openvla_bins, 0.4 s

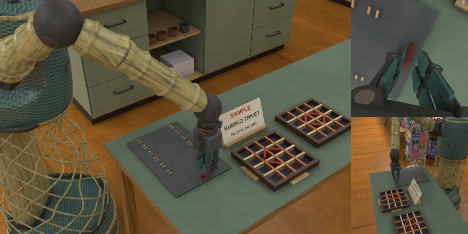R 103 158 1347, 4 80 59, 65 43 -63, 23. Base. Camera 982, -3 -80 -59

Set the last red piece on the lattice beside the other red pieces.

127 133 133 128 130 129 53 128 128 128
